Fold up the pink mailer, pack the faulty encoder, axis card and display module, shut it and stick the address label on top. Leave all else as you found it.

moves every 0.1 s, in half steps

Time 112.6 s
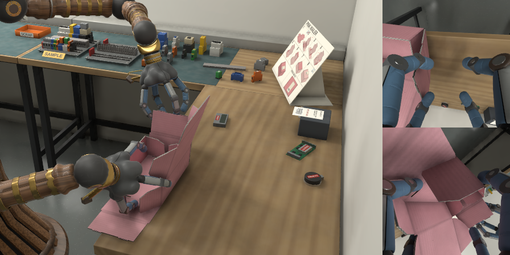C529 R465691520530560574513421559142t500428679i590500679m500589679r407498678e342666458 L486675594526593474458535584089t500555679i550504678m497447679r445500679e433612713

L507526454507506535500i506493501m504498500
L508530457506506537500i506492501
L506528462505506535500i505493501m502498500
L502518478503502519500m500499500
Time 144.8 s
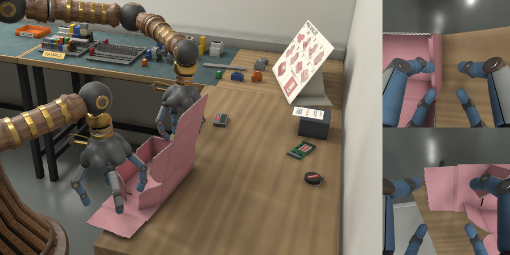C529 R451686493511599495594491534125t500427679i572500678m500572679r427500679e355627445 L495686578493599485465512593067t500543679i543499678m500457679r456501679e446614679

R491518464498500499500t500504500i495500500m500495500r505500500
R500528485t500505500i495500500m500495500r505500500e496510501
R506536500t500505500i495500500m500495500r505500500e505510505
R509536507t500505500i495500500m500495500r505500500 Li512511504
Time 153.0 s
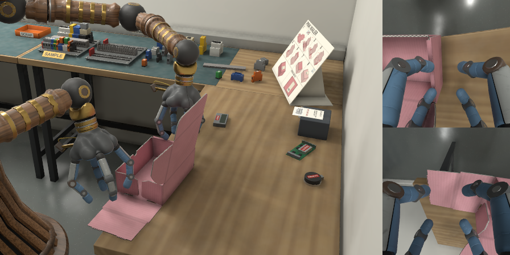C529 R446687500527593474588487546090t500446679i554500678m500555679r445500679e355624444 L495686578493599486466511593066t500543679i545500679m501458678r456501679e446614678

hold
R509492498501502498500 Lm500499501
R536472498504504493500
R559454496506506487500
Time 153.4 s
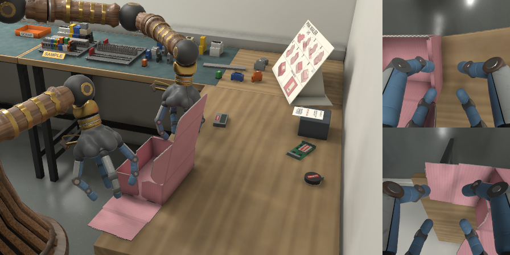C529 R452683500530592475588483544090t500445679i554500678m500555679r445500679e356624445 L495686578493599486466511593066t500543679i544500679m501458679r456501679e446614678

R568450496506508485500e524484511 Lm500498501
R566458494506508487500
R557478489502504492500 Lm500497501
R548498484
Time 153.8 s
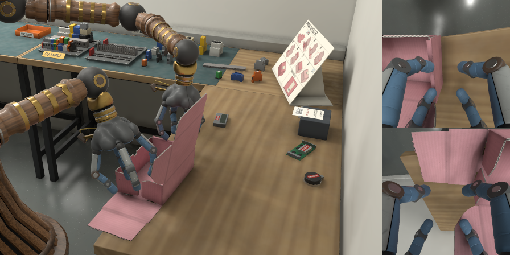C529 R465676498535591476589476539090t500446679i554500678m500555679r445500679e361621447 L494686578493599485466511593066t500543679i544499679m501458678r456501679e446613678

R545504481 Li502501502m499497501
R543508481 Lm499497501
R538512482e514496508 Lm499496501
R536514483m498502500
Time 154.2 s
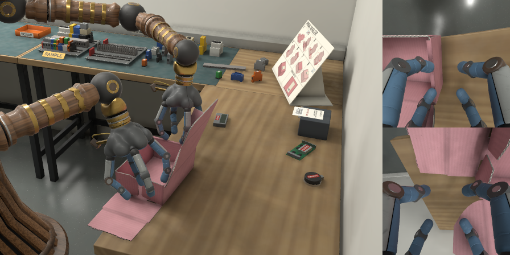C529 R474678494535590476589476539088t500446679i554500678m502553679r445500679e365621449 L494686578492599485466511593066t500543679i544499679m501458678r456501679e446614678

R532512482
R522512487501500498500 Lm499495502
R496504501499500496500m498503500 Li501503502
R467496514m498503500
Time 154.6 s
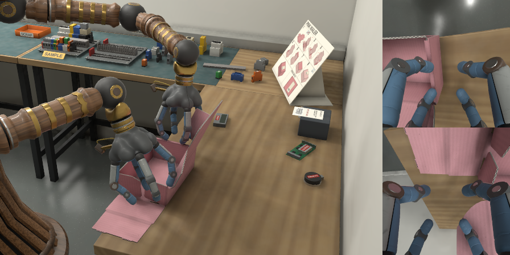C529 R476679492537590476588474540089t500446679i554500678m499554679r445500679e365622450 L495686578493599485466511593066t500543679i545498679m500458678r456501679e446614679

R446490522497500495500
R437492526495500495500e472500482 Lm499494503
R430500520488500497500 Li501504503
R426510511482498499500m501499500 Lm499493503
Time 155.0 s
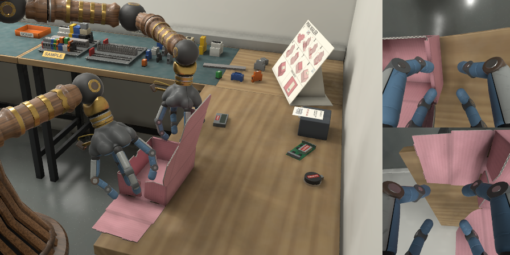C529 R462678496541586471587473542091t500446679i554500678m499556679r445500679e359622446 L494686578493599485466511593066t500543679i544498679m500458678r456501679e446614679

R421524499473496499500 Li500505503
R418534490465496499500
R415538485463496500500e491490493 Li501505502
R416538487463496500500e497488495 Li501506502m499492503
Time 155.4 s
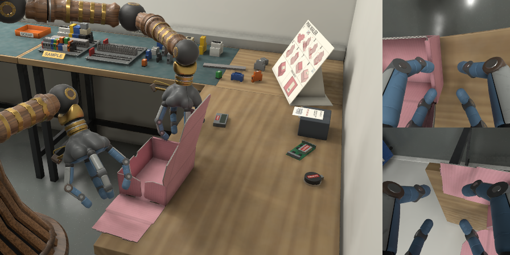C529 R444685493544576452584483551090t500446679i554500678m500555679r445500679e354622443 L494686578493599485466511593067t500543679i544499679m500457679r456501679e446614679

R418538488463496500500e506494502
R429542486466496501500 Li501506501
R455548490479498502500 Lm500492503
R481554493489500503500 Lm500491503
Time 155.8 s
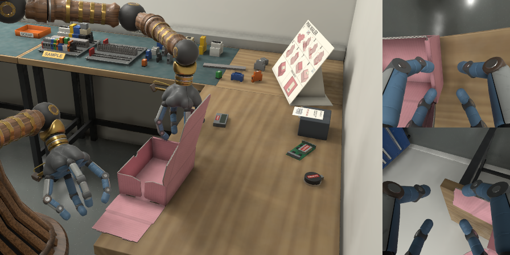C529 R432695490546565439583493556090t500446679i554500678m500555679r445500679e354622443 L494686578493599485466512593066t500543679i544499679m500458679r456501679e446614679

R500560494 Li501507501
R507554496e507522510
R504530499500500500500 Lm499490503
Li500507501
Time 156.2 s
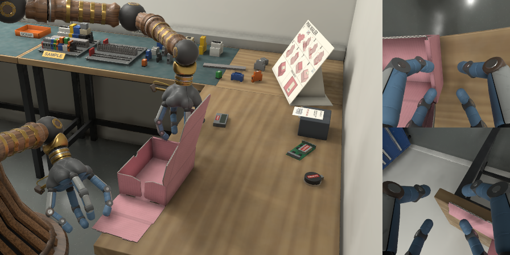C529 R433703489546564438583494556090t500446679i554500678m500555679r445500679e355627445 L495686578493599485466512593066t500543679i545499679m500458678r456501679e446614679

Lm499489503
hold
R505500497
R519500491500498500500 Lm499488503
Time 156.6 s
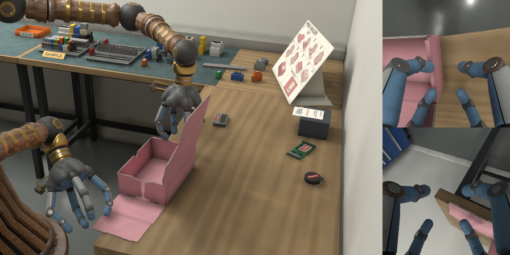C529 R434703489546564438583494556090t500446679i554500678m500555679r445500679e355627445 L494686578493599485466512593066t500543679i544499679m500458678r456501679e446614679

R533500484 Li500508502
R538500482500496500500 Lm499488504
R536498481 Li499508502
R530490481502496499500
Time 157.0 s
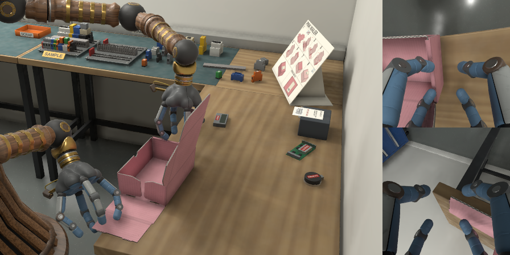C529 R442703485547564439582494557090t500446679i554500678m500555679r445500679e356625445 L494686578493599485466512593069t500543679i544500679m500455679r456501679e446614679

R521480483505496497500e487476486
R508462486510496494500e471470477
R499446489515498490500e452474470 Li500507501
R496444493522498487500e438480468 Lm499492503
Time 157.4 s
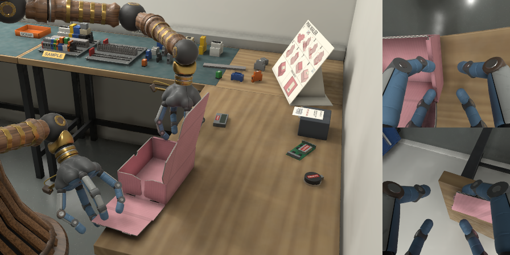C529 R443694482552567447580484558090t500446679i555500678m500555679r445500679e349619440 L495686578494599485466512593070t500543679i543501679m500455679r456501679e446614679

R497446497527498487500e432486469
R498448499529498485500i500501501e427494471 Lm500492503
R501452502531500484500e430500476 Li502504501
R506454510535500487500 Lm501491503
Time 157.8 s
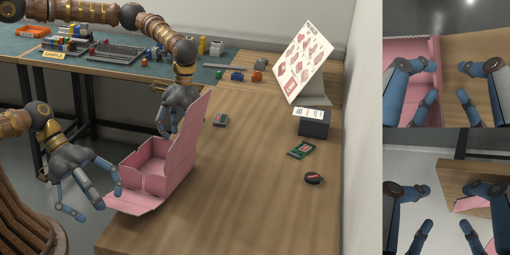C529 R444684483559571463577463552090t500446679i555499679m500555679r445500679e334617434 L495686579494599485466512593067t500543679i541504678m498457679r456501679e446614679

R511458520534500491500 Li504502502m502490503
R516462525533500495500 Li505501502m503490503
R523464529532500498500 Li506500503m504489504
R530470535529498508500e524488505 Li506499503m505489504
